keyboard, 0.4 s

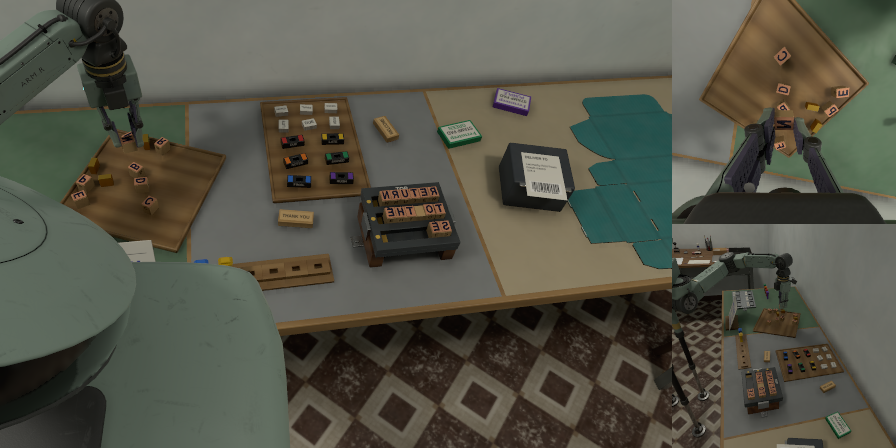R -327 740 741, -2 100 0, -90 -1 -43, 23. Base. Camera 865, 6 80 60, 100 -7 0

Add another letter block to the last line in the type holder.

> d104 r4 s29 q14 j1 x5
